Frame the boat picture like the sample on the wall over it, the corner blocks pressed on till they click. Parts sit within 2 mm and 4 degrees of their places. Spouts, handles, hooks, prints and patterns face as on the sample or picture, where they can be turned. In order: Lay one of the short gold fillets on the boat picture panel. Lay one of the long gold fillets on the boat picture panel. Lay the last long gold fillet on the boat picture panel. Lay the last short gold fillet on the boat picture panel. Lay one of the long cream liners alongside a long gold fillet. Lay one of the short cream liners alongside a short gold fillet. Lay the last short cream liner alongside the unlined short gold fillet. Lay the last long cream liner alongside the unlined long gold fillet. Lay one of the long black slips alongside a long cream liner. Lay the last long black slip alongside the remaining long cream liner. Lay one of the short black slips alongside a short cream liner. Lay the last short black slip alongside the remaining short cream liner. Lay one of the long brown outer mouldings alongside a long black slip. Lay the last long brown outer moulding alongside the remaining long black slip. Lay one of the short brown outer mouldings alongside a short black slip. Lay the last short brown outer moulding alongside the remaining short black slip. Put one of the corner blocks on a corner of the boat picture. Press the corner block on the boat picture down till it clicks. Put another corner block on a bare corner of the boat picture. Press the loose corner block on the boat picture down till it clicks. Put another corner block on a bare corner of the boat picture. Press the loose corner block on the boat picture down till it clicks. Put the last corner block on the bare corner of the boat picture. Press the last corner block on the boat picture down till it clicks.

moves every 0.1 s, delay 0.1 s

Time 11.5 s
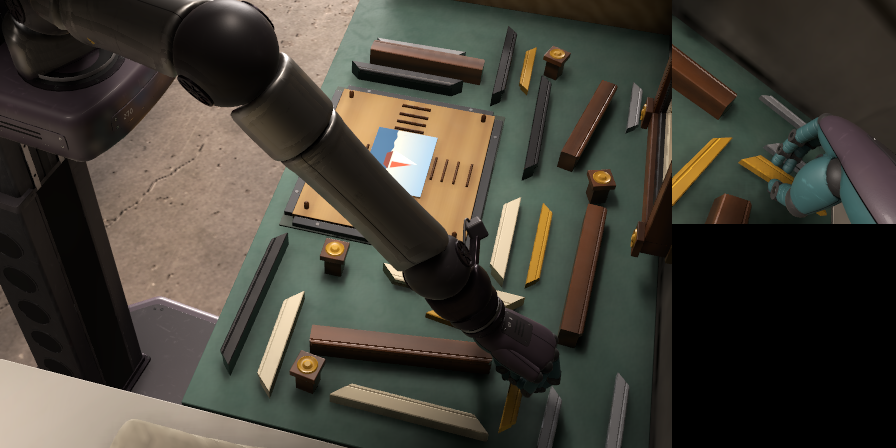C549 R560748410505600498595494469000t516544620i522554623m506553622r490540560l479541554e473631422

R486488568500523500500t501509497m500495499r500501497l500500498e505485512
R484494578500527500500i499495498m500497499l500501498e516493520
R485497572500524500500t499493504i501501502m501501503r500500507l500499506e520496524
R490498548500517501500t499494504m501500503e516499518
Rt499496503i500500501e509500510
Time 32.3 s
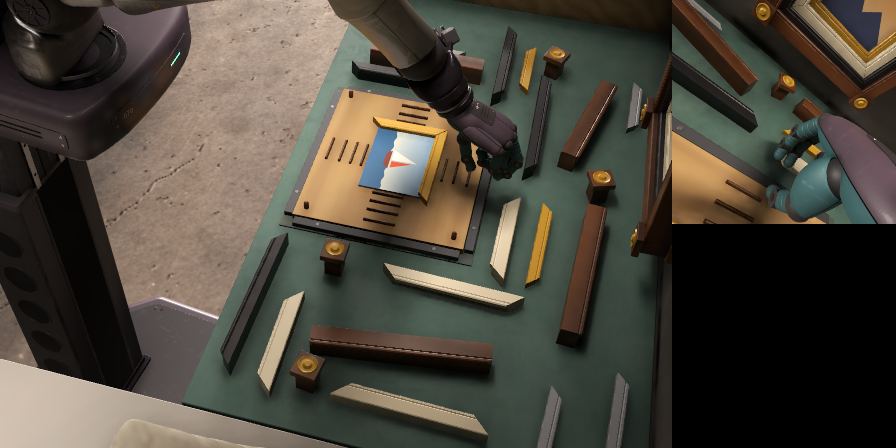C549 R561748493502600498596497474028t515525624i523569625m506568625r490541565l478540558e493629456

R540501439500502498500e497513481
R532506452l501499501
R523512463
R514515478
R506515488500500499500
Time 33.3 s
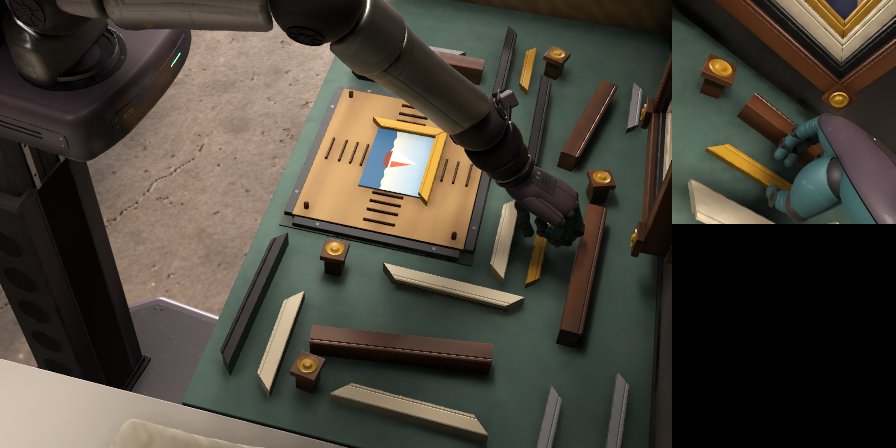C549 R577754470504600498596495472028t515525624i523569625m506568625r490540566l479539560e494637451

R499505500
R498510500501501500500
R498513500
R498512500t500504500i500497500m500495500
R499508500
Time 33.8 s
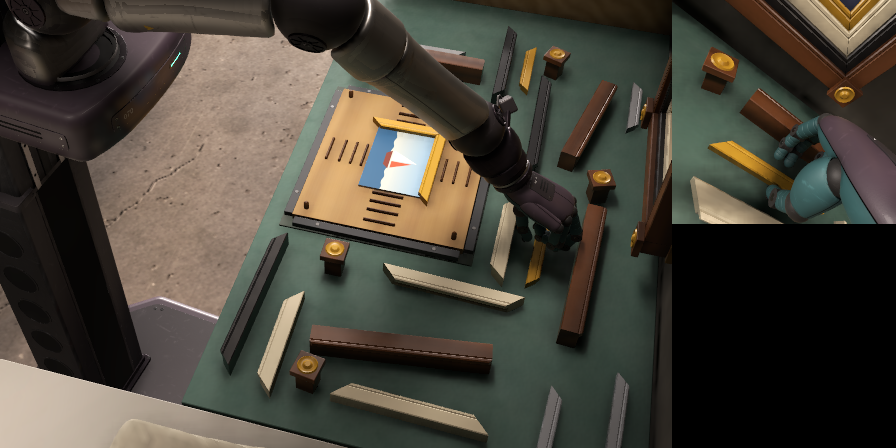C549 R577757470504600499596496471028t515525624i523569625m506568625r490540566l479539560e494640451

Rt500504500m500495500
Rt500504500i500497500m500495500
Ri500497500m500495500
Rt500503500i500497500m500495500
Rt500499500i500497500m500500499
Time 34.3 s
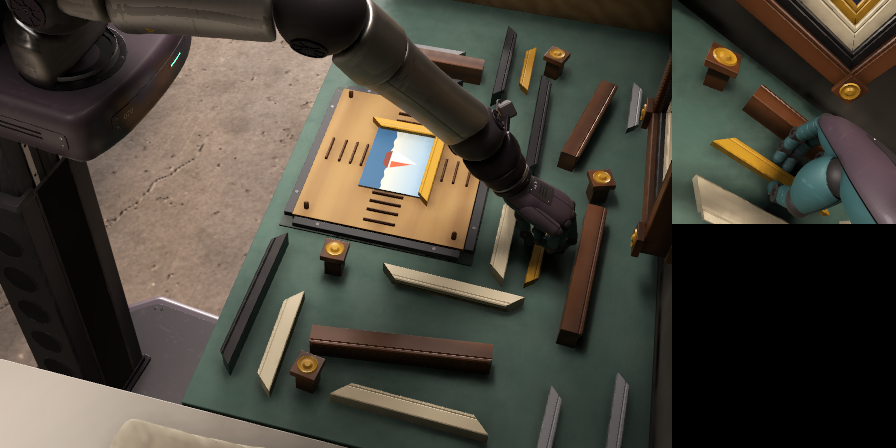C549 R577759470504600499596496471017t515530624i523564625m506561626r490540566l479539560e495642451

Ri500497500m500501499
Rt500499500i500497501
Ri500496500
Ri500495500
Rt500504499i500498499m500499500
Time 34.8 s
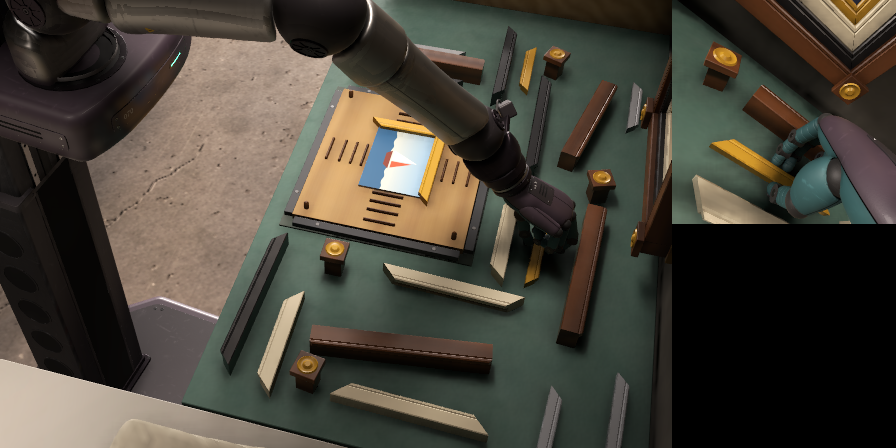C549 R577759470504600499596496471017t515529625i523560626m507562625r490540566l479539560e495642451

Rt501513496i499496498m499495498r500500498l500501498
Rt502521494i499492497m499492497r500500497l500500497
R498498499t503522493i498490496m499491496l501500497
R498491499t503520493i498489496r500500497l501500497
R497481499i498488496m500490496r500500497
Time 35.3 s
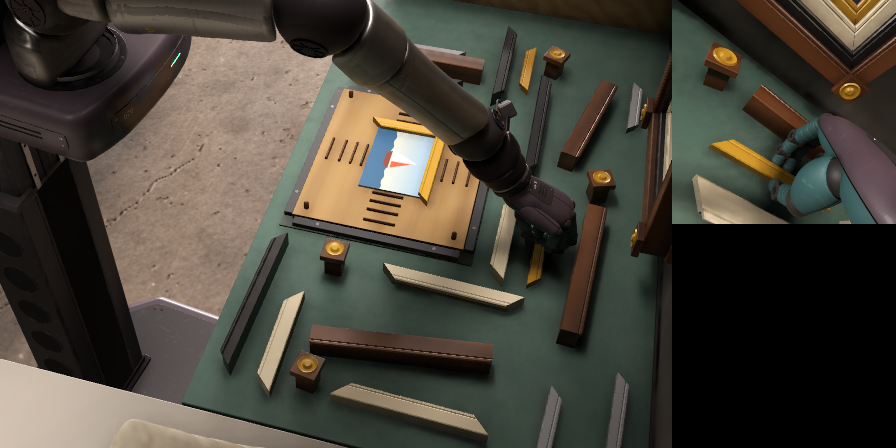C549 R577759470504600499596496471013t515532624i523560625m506561625r490540563l479539557e495642451

R492467499t502519493l500500498
R484458498m500491496r500500497l500500498e486463490
R470457496
R456463494500499500500i498489496r500501497l500501498
R441476492
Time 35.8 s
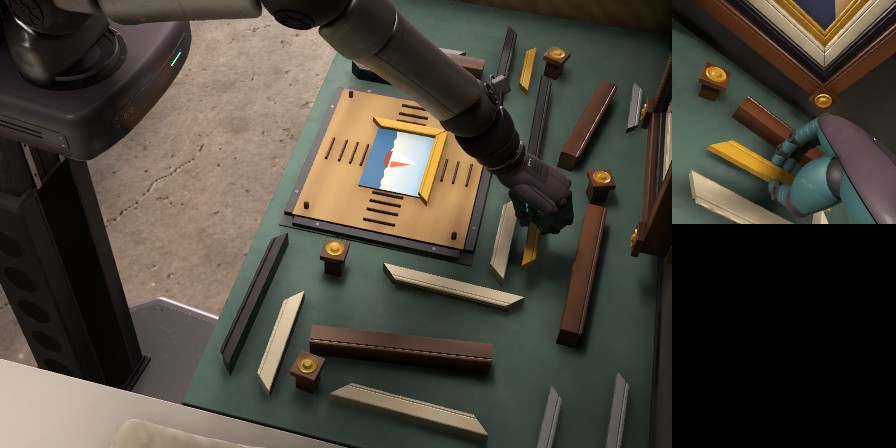C549 R572746470505600499596495471012t515532624i524559625m506560625r491540559l479539554e491631448

R431488491
R424496490500499500500r499501498l500501498e468483463
R421498490e467489461
R420499490e466492461
R420499491501499500500e466494464
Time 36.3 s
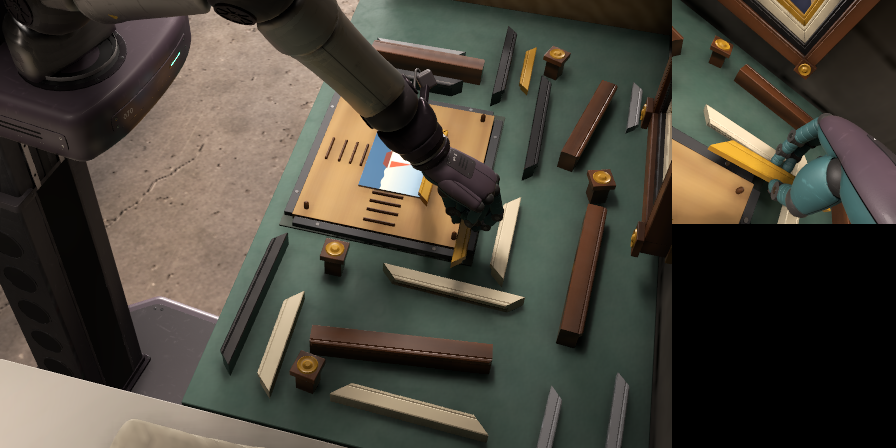C549 R544741465505600498596495472012t515532624i524559625m506560625r490542556l478541551e479620436

R421499491501498500500r500502499l500501500e465496466
R423499491e465498468
R429499492e467500471
R439500493e471502476
R454500495e478502482
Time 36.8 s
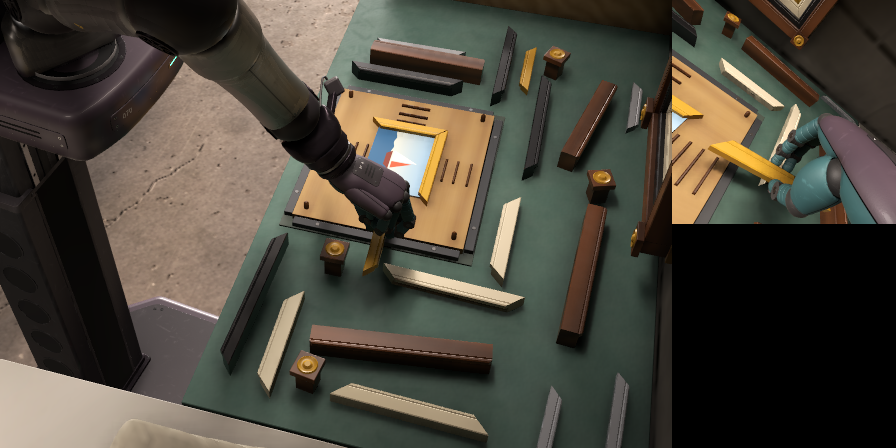C549 R513741462505600499596495474012t515532624i524559625m506560625r490543556l478542551e465618422

R468500497e485502488
R482500499
hold
hold
R498499500
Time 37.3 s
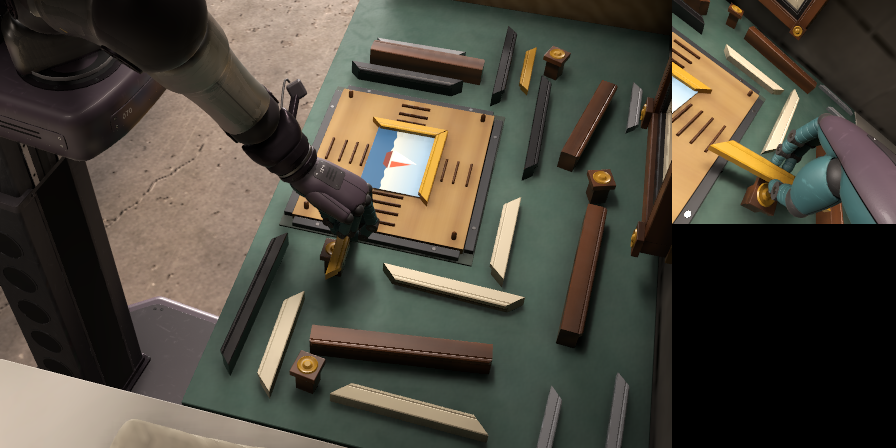C549 R503741460505600499596495474012t515532624i524559625m506560625r490543556l478542551e459619416

hold
R499499500
B499503500
B497512500
B493526500
B489540500
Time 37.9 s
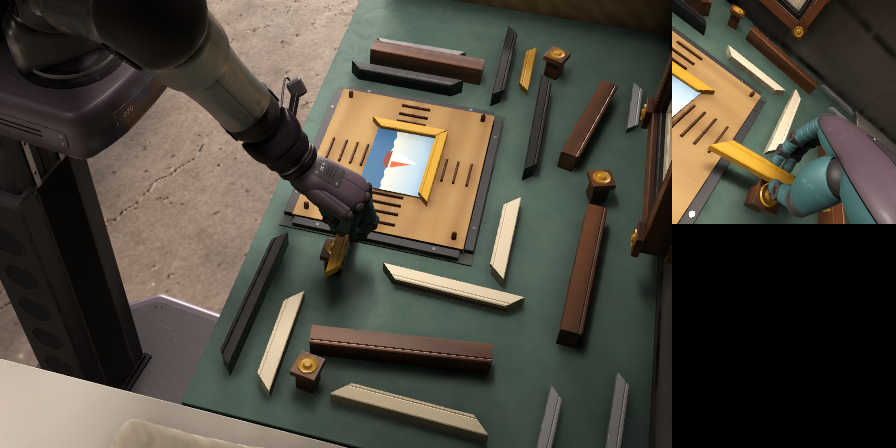C549 R504741464505600500596495474012t515532624i524559625m506560625r490543556l478542551e459619421

B486550500
B484557500
B483561500
B483561500
B484558500
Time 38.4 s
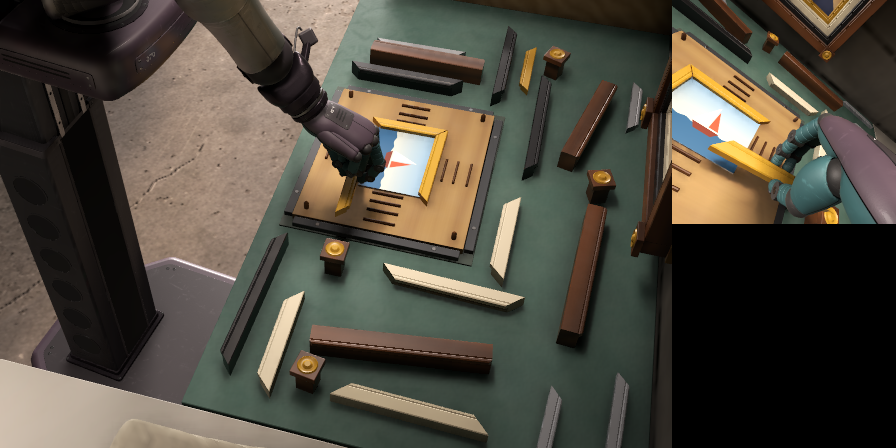C549 R507741492505600499596495474012t515532624i524559625m506560625r490543556l478542551e462619445

B486551500
Rt503520494 B489542500
B492529500
B495516500
hold
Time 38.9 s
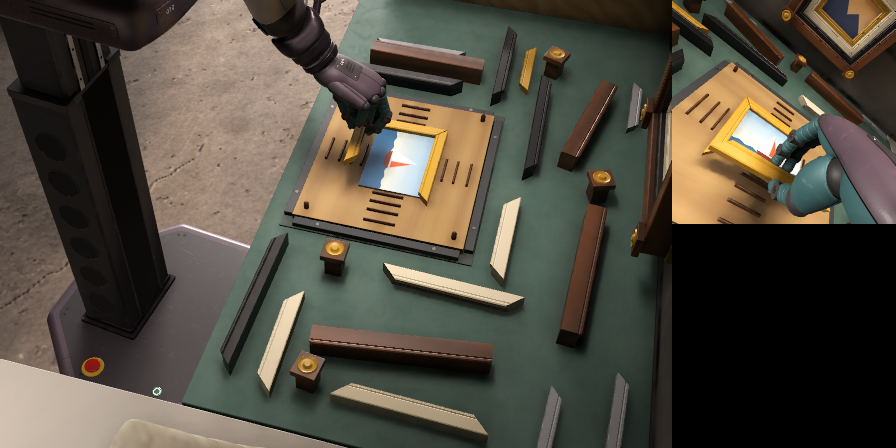C549 R510741516505600499596495474013t515532624i524559625m506560625r490543556l478542551e465619471

hold
hold
hold
hold
hold
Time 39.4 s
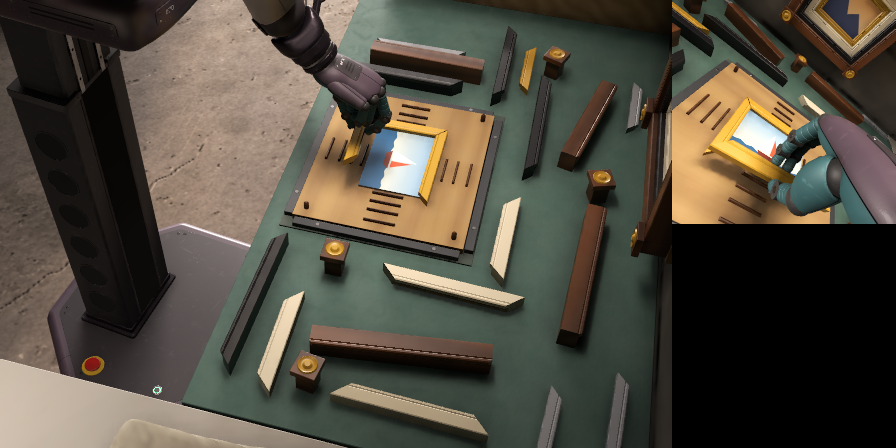C549 R509741516505600499596495474013t515532624i524559625m506560625r490543556l478542551e465619472

hold
hold
R499504500
R498510501
R498519501
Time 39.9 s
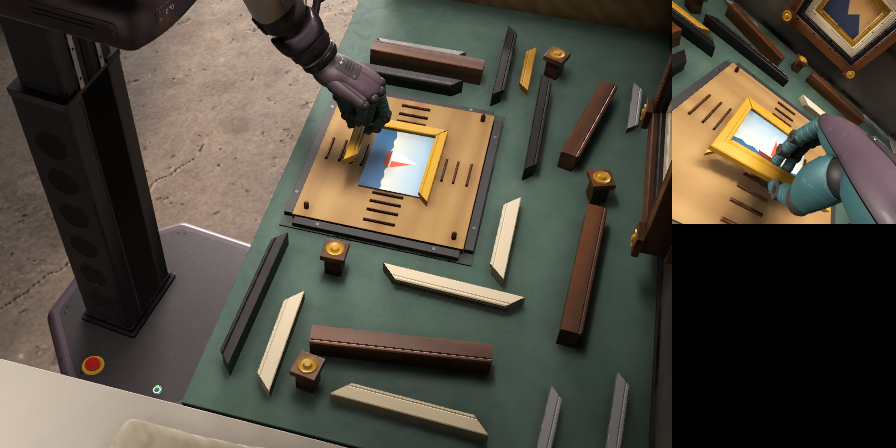C549 R509742516505600499596495474013t515532624i524559625m506560625r490543556l478542551e466620472

R498526501499499500500
R499527500
R498523501
R499515500500500500500
hold
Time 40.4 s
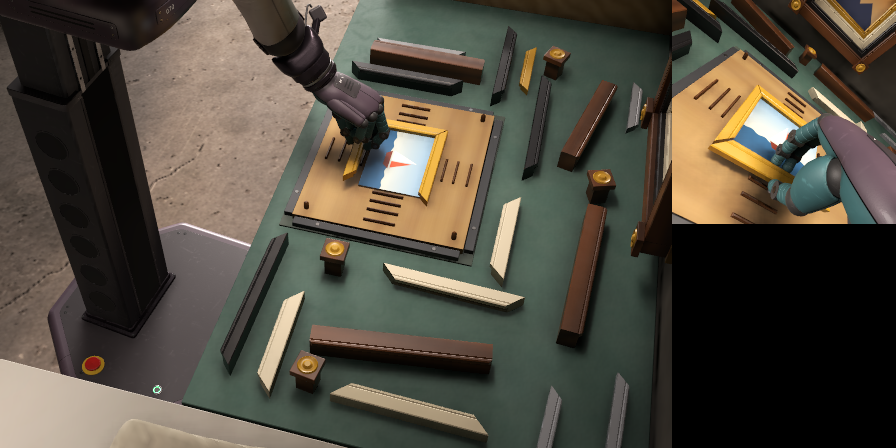C549 R509752516505600499597495475013t515532624i524559625m506560625r490543556l478542551e470630470

R499502500
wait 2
R502500499500502500500
R504501498501503501500
R506502497501504501500e502502501
R506502498e501502500
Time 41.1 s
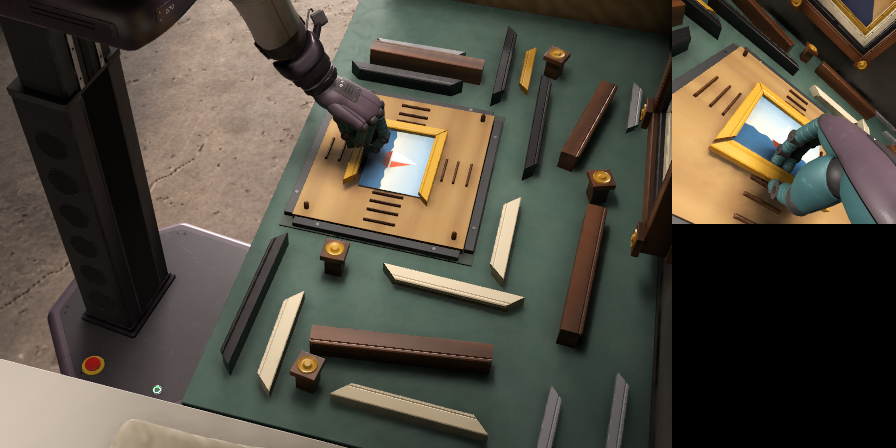C549 R510753516504600499596496473013t515532624i524559625m506560625r490543556l478542551e470631470

R505502498
R503502499500501500500
R501502499
R500503500t502515495i498491497m500493497
Rt501505499i499497499m500498499
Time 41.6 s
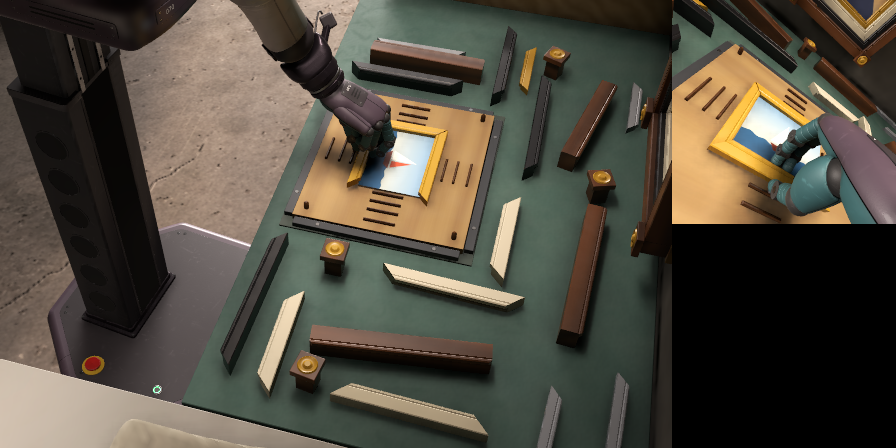C549 R512754515503600500595497470013t515532624i524559625m506560625r490543556l478542551e471632470

R499502500t500499500i500501500m500501500
Rt500497500i500503500m500503500
R499499500t500495500i500505500m500505500
R499493501t500494500i500508500m500507500r500498504l501498503
R501485502t500494500i500506500m500504500l500499503
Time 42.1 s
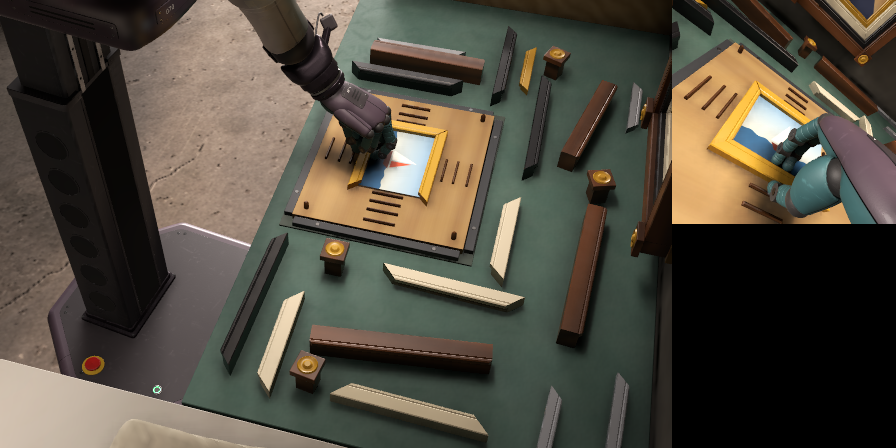C549 R512754515503600500595497470019t515529624i524563625m507564625r490543556l478542551e471632470

R506476508i500503500r500498507l500499504
R515472514t500498500i500502500m500502500r500500504l500499502
R527476526500499500500r500500502l501498504e519478526
R539484537r500500502e530488532
R549492547500499501500r500500502l501499503e539499539
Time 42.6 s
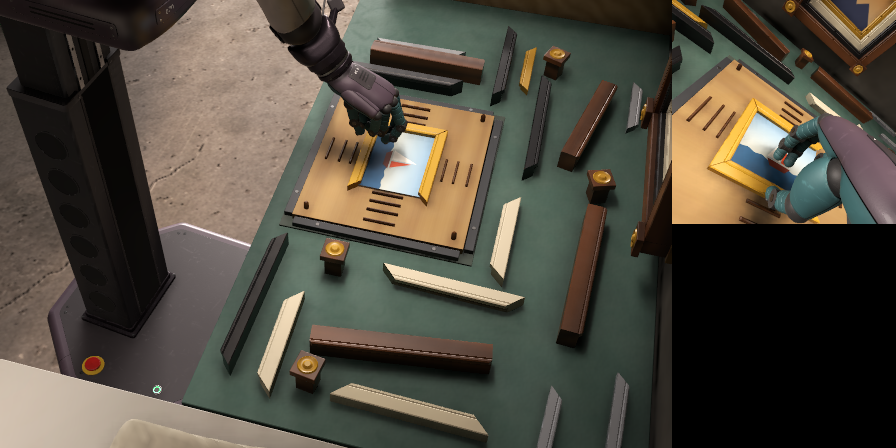C549 R517746520503600500596497471030t515524624i524569626m507569625r490541562l478539557e475624477

R556497553500499501500t500501500r500500502e544504545
R560498557r500500502l500500502e544508549
R561498559500498500500e541510550
R561499559r500499501e537513550
R561499559r500499501e533515549
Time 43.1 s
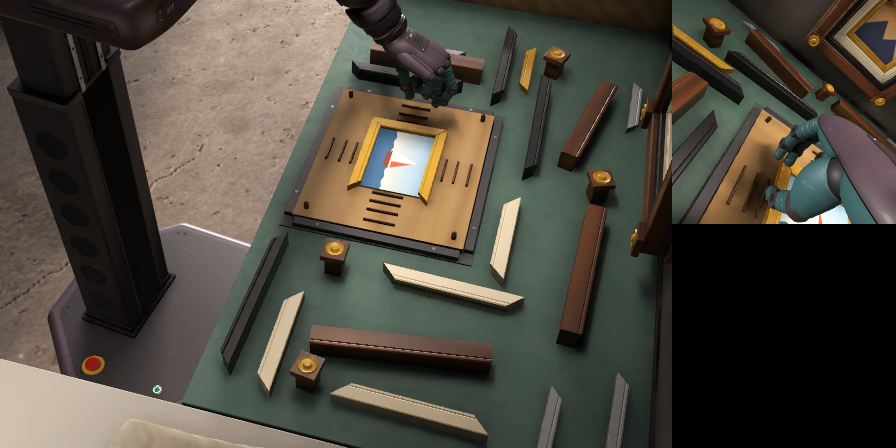C549 R540745541502600499596498472030t515525624i524569626m507569625r490541565l479539560e492626496

R561499558500499500500e530517550
R560499557500499500500e527520550
R557499554e524522549
R552500549500499500500e520524545
R542505539e515525535
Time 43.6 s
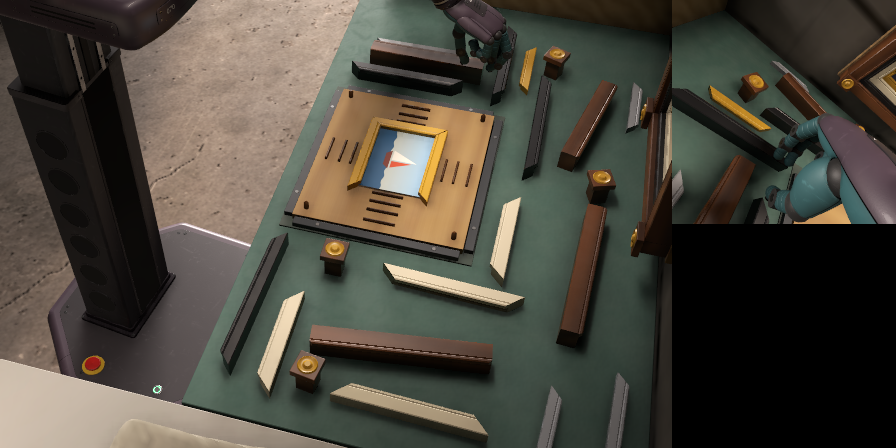C549 R562745563501600499596498474030t515525624i524569626m507569625r490540566l478539560e501632513

R531511529
R518514517500499499500
R509513509
R503509503
hold
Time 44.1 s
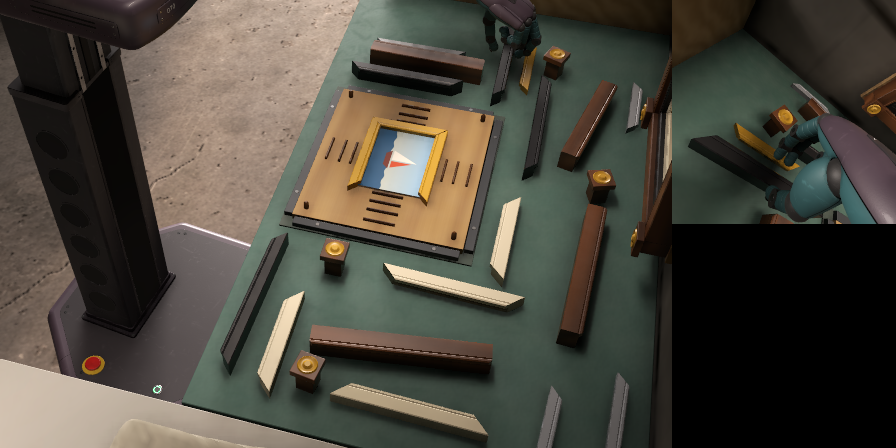C549 R575749574501600499597498475030t515525624i524569626m507569625r490540566l478539560e506641524

hold
hold
hold
R499505499501500500500
R499510498
R499513498
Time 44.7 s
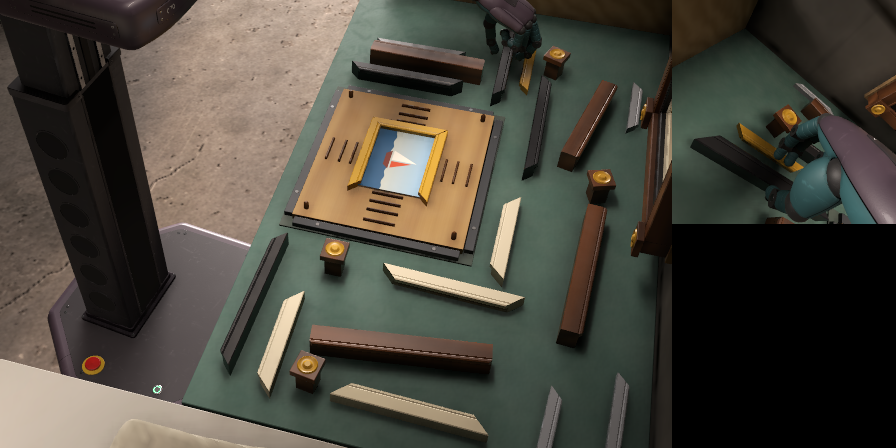C549 R575751575502600499597498475030t515525624i524569626m507569625r490540566l478539560e506643524

R499512499
R499508500
R499504500t500505500i500494500m500496500
hold
Rt500505500i500494500m500496500
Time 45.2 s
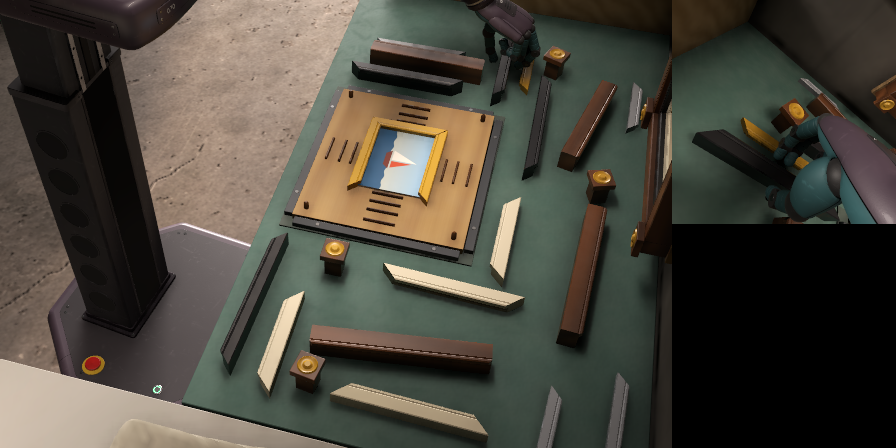C549 R576755575502600500597498475025t515527624i524567626m507568625r490540566l478539560e507646525

Rt500504500i500494500m500496500
Rt500504500i500494500m500496500
Rt500499500i500499500m500496501
Rm500496500
Rt500503499i500496499m499500500
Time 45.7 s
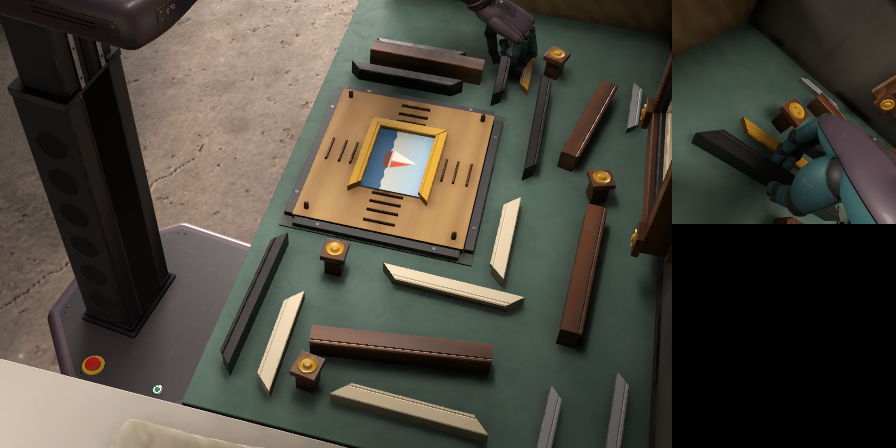C549 R576755575502600500597498475018t515529625i524562626m507562626r490540566l478539560e507646525

Rt501512497i499492498m499497498r500500499l500501499
Rt502520494i498489497m499494497r500500497l501500497
R498499499t502524492i498487496m500491496
R494498500r500500497l501501497
R490496501i498487495r500500497l501501497
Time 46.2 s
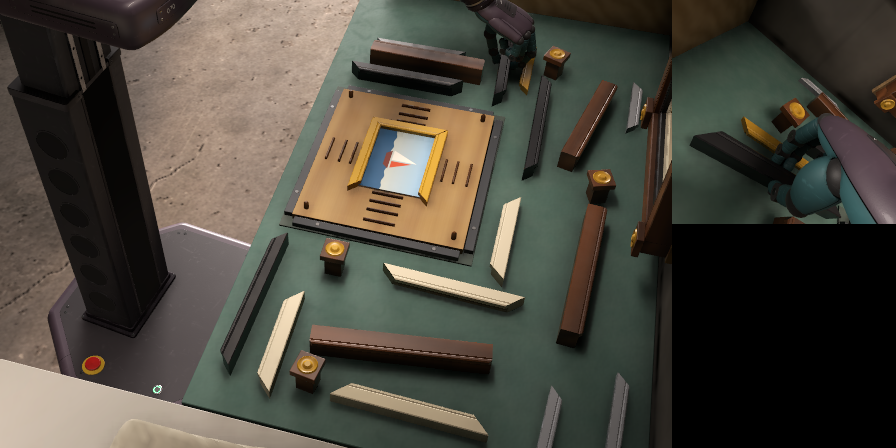C549 R576755575502600500597498475015t515531624i524560626m506561625r490540564l479539557e507646525

R487496503m499491496r500500497
R487497503t502517495i497491497m499493497l500500499
R490499502t501506498i499497499m500498499r500500501l500500501
R494501501t501499500i500501500m500501500
Rt501497500i501503500m500503500
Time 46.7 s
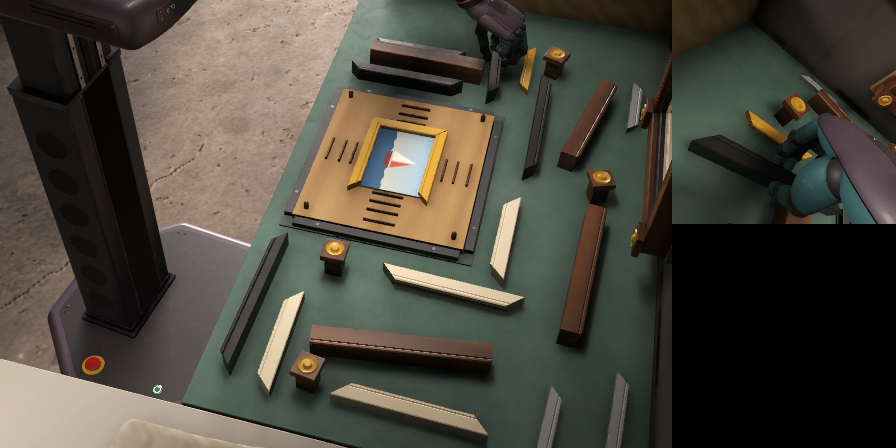C549 R571755576502600500597498475017t514530624i524560626m507562625r490540562l479540556e506644525

Rt500495500i501505500m500505500r500500501
Rt500493500i500511499m500508500r500500502l500500502
Rt501496500i499508499m500505500
Rt501499500i499504500r500500502l500499502
Rr500500502l500500502
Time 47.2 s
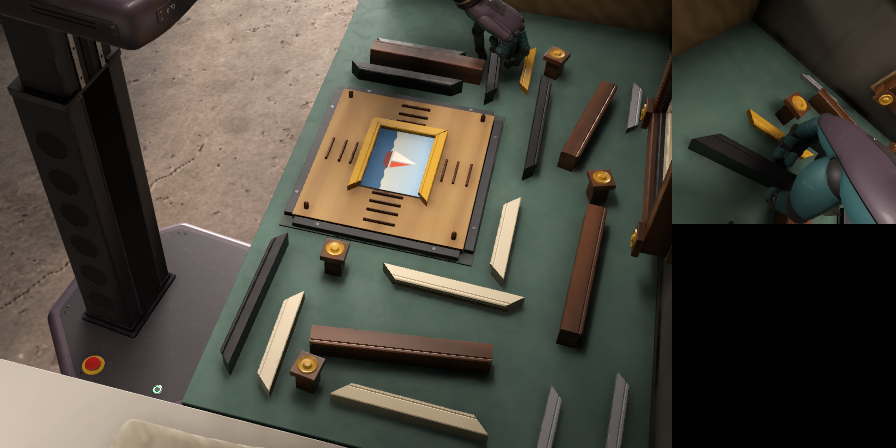C549 R571755576502600500597498475031t515524624i524570625m507570625r490540564l479539558e506645525

hold
Rl500500501
R498495499
R498488499
R498478499500497499500
R496470499500492499500
R494470498500483499500t500501500i500499500m500499500
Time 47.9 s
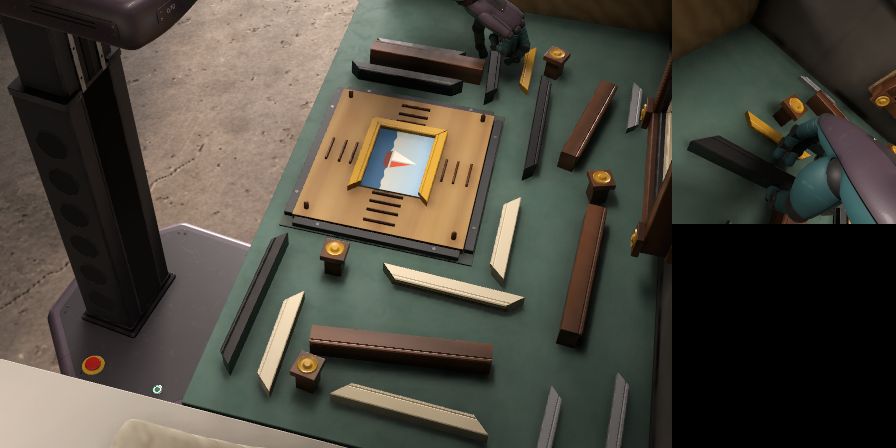C549 R571751576502600500597498476030t515524624i524570626m506570625r490540566l479539559e505640523

R490477496500473500500e489477474
R487487494500464500500e488483469
R485494494500457500500e487485468
R483497494500452500500
R482498494500450499500
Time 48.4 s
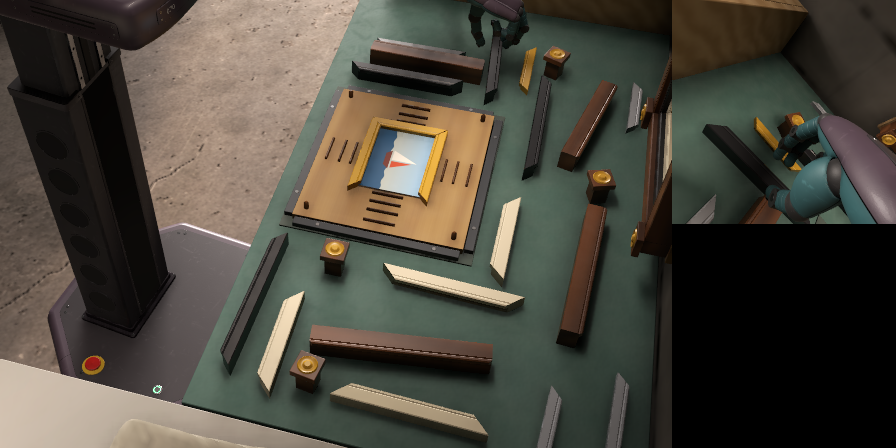C549 R568745574502600500599498512029t515525624i524569626m506569625r490540566l479539559e502633515

R482499493501449499500
R482499492501449499500
R482498492501449500500
R482498492501449500500
R481499492500449501500
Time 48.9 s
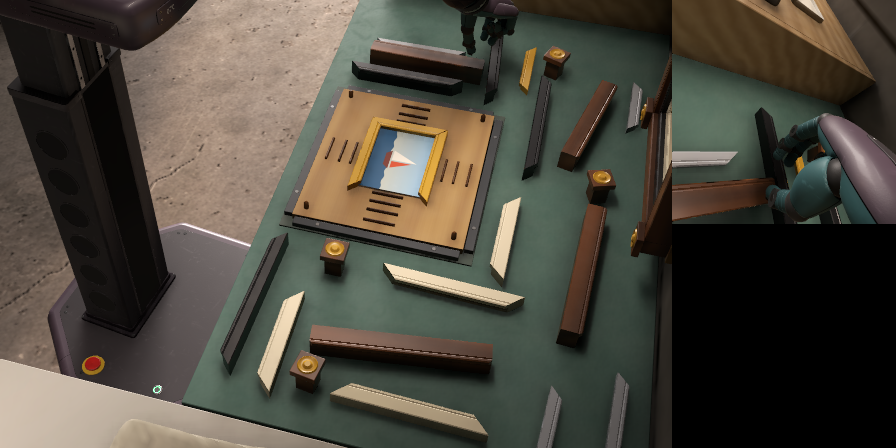C549 R562745572503600502568496573028t515525624i524569626m506569625r490540566l479539559e499624517

R481499491500449501500
R481500492500448501500
R482500492500449501500e510520515
R482500493500449501500
R482499493501449501500
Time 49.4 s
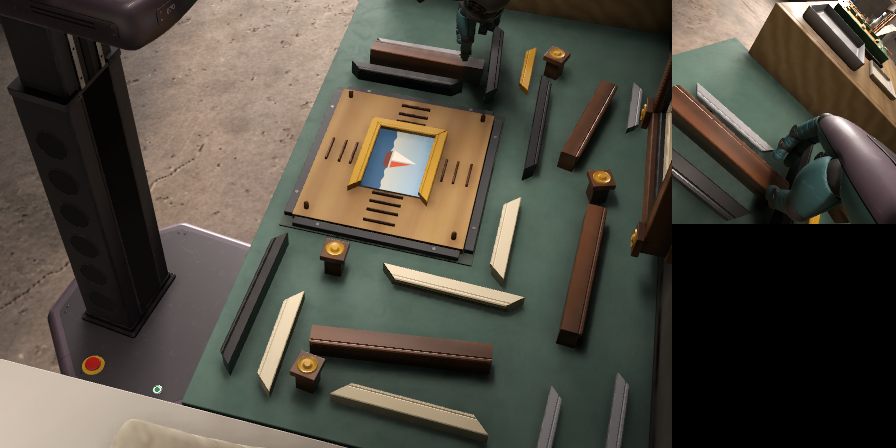C549 R554744569500600504496496600028t515525624i524569626m506569625r490540566l479539559e503629524

R482499493501449501500
R482499493501449501500
R483499493500449501500
R483499494500449501500
R483500494500452501500
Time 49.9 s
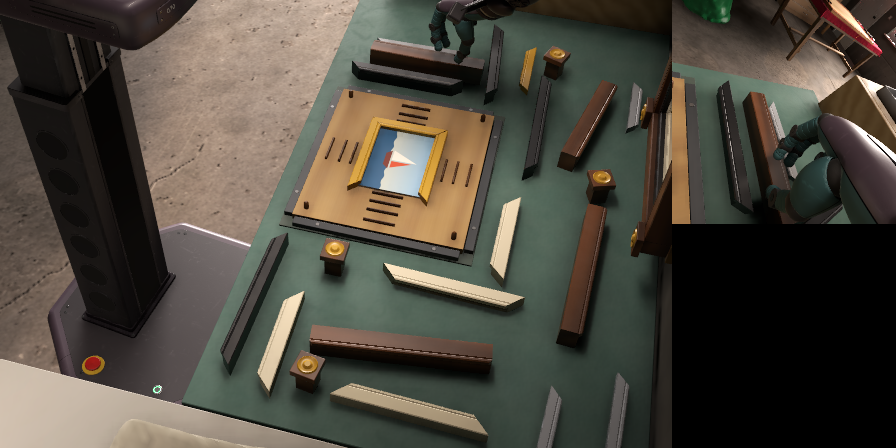C549 R548744567497600504437496578028t515525624i524569626m506569625r490540566l479539559e505636530

R485499495500458501500
R488499496500466501500
R491499497500476500500
R494499498500484500500
Re500501510
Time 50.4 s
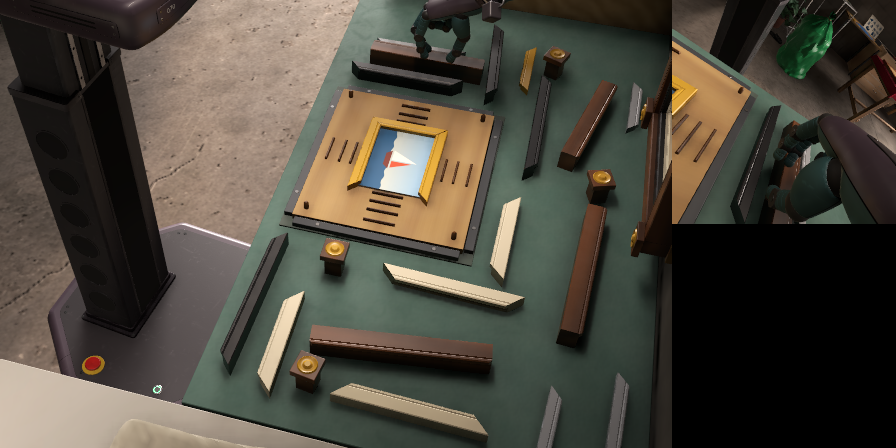C549 R543744565495600502406495532028t515525624i524569626m506569625r490540566l479539559e507641538

hold
R498499500
hold
hold
hold
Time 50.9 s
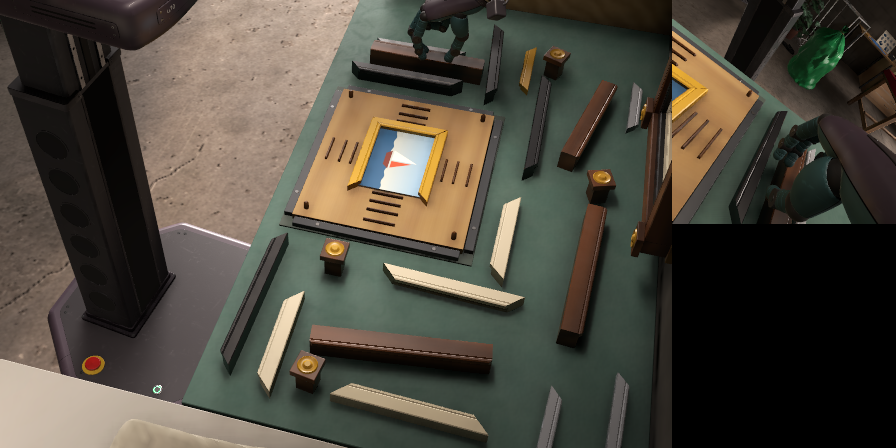C549 R543744564495600501403495525028t515525624i524569626m506569625r490540566l479539559e507640541

hold
B503501500
B513506500
B527514500
B540521501
B548525501
B552527501
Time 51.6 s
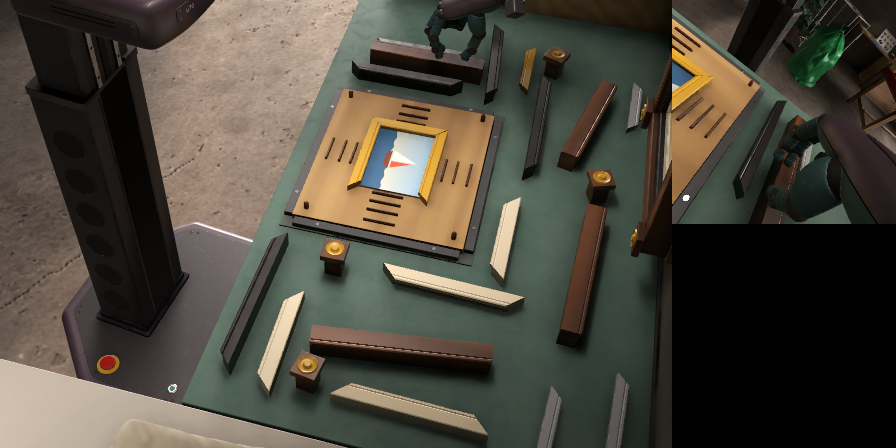C549 R556744566495600501403495525028t515525624i524569626m506569625r490540566l479539559e523641543

B551527500
B546524500
B536519500
B524512501
hold
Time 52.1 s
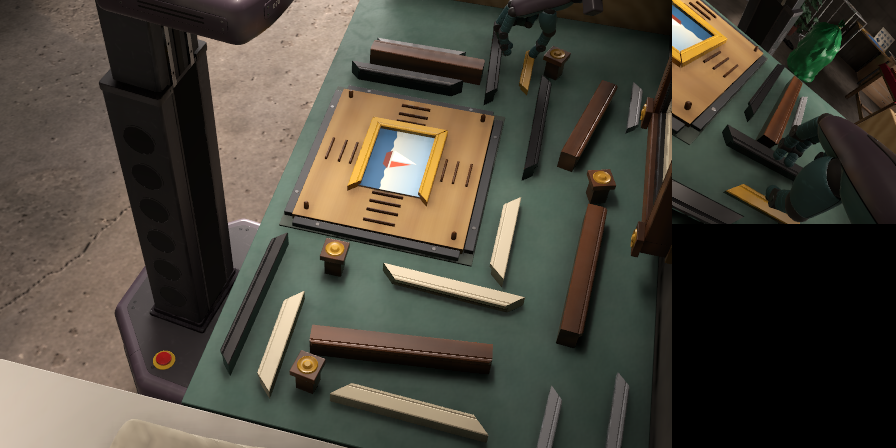C549 R582745569495600501403495525028t515525624i524569626m506569625r490540566l479539559e545640545

hold
hold
R499504499 B501501500
R500511498
R499518497
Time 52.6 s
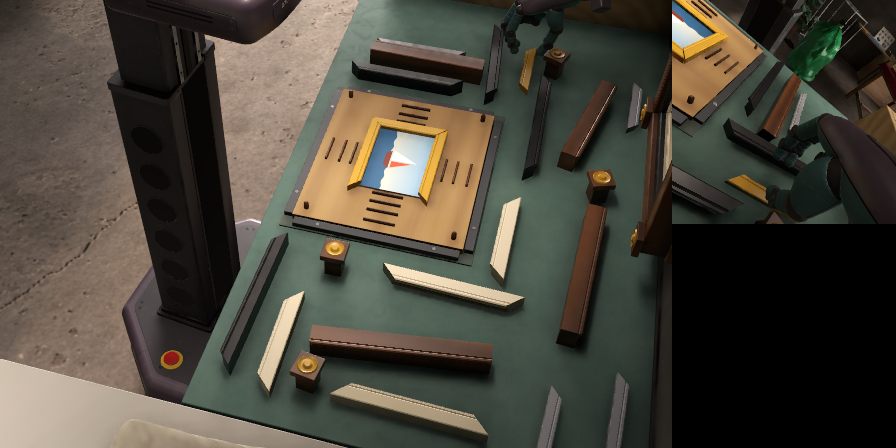C549 R583744569495600501403495525028t515525624i524569626m506569625r490540566l479539559e548640545

R497523497
R496526497500500499500
R498527498
R499524499
R499519500t500505500i500494500m500495500
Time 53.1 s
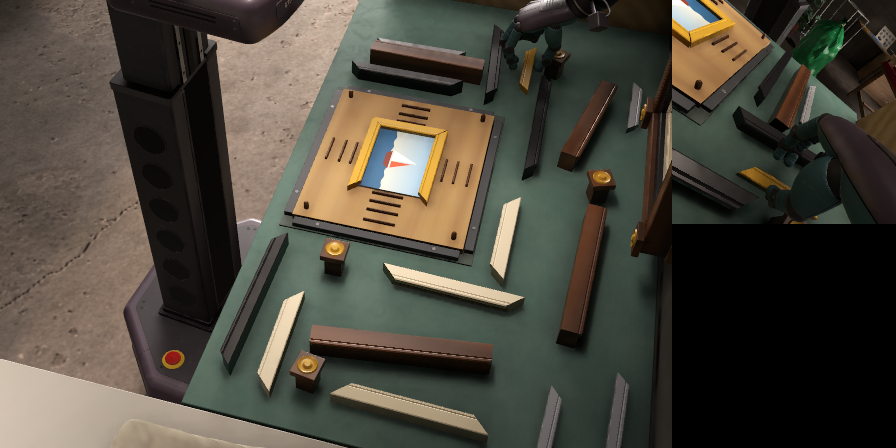C549 R584753568495600501403495525028t515525624i524569626m506569625r490540566l479539559e549647545

R498511500
Ri500493500m500495500
Rt500504500i500493499m500495500
R499500499t500504500i500493499m500495500
Rt500499500i499498500m500495500
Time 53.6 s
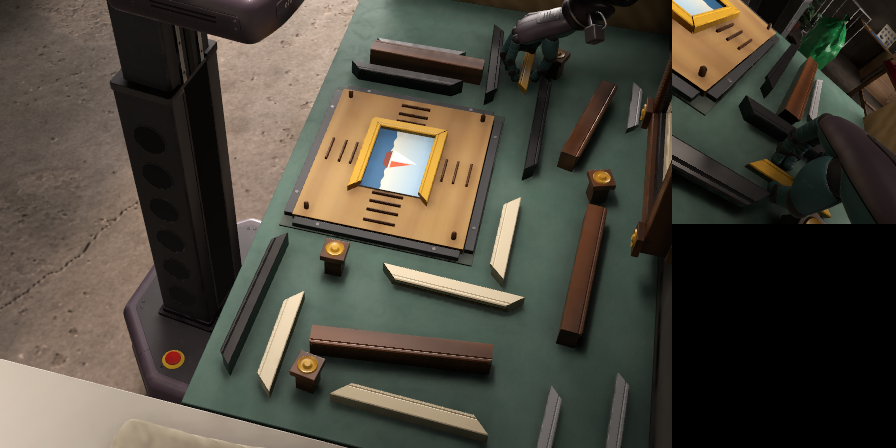C549 R584758568495600501403495525016t515530625i524560626m506562625r490540566l479539559e550651546

Rm500498500
Rt501509497i499496498m500497498
Rt502519495i499492497m499495497r500500497l500500497
Rt502524492i498489496m499492496l501500497
R498498500m499491496r500500497
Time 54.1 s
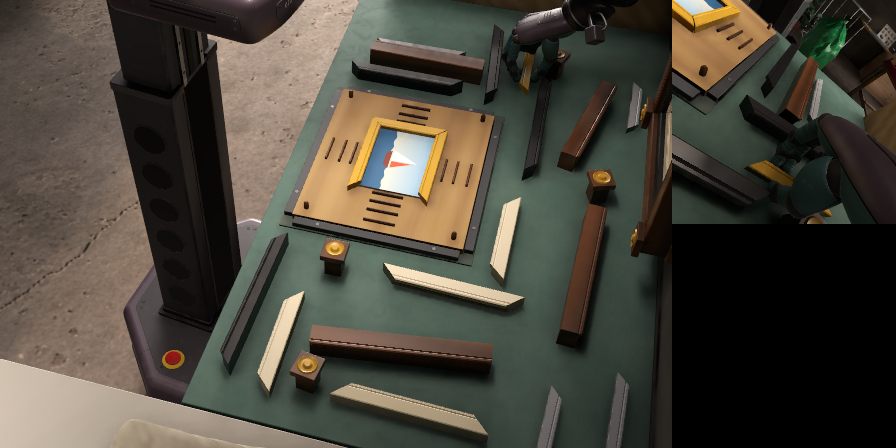C549 R584759568495600501403495525013t515531624i524559625m506560625r490540564l478539558e550652546

R498490500r500500497l501501498
R498481499500501500500r500500497l501501498
R494468494500504500500t503520493l500500498
R487460487500508500500r500500497l500500498
R476460476500514500500
